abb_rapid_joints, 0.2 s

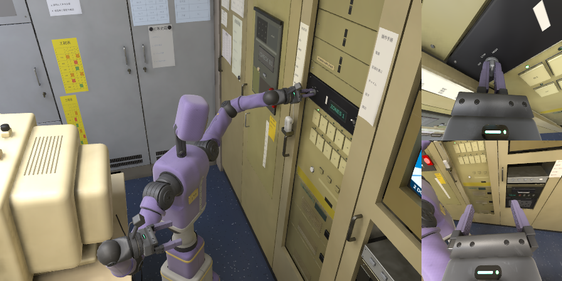R joints 16 59 63 97 -49 103 -26, 228 -335 1323, 55 83 -7, 83 -55 2, 68. L joints 23 111 7 94 -138 56 8, 352 507 1442, 71 70 0, 44 -44 -78, 9. Torso joints 465. Camera 686 -863 2078, -44 72 -54, 86 51 -2
T_ROB_R: MoveAbsJ [15.9,58.8,63.1,96.8,-49.1,102.9,-25.7], vmax, fine, tool0;
T_ROB_R: g_MoveTo 68.0;
T_ROB_L: MoveAbsJ [22.7,111.0,7.0,94.4,-137.7,56.2,8.2], vmax, fine, tool0;
T_ROB_L: g_MoveTo 8.6;
Set_torso [465.1];

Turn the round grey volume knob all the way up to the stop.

T_ROB_R: MoveAbsJ [15.9,58.8,63.2,96.9,-49.0,102.9,-25.6], vmax, fine, tool0;
T_ROB_L: MoveAbsJ [23.0,111.1,6.7,94.5,-137.6,56.2,7.5], vmax, fine, tool0;
T_ROB_L: g_MoveTo 23.6;
